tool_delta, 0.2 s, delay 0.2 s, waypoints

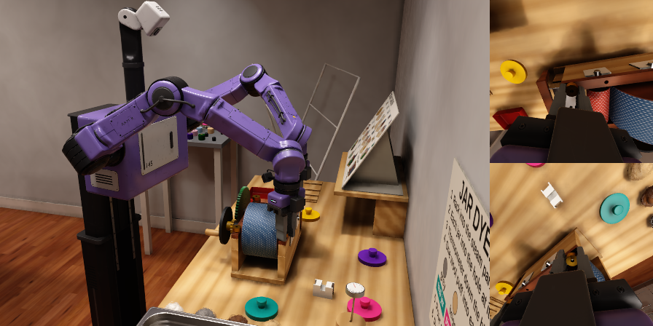R 107 548 1041, 1 100 0, -73 1 -68, 23. L 155 549 1263, 0 100 0, -58 0 -82, 22. Base. Camera 695, 0 32 95, 100 0 0

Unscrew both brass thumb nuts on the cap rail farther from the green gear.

R498496500500500425477 L501505500500500425478 B500500500
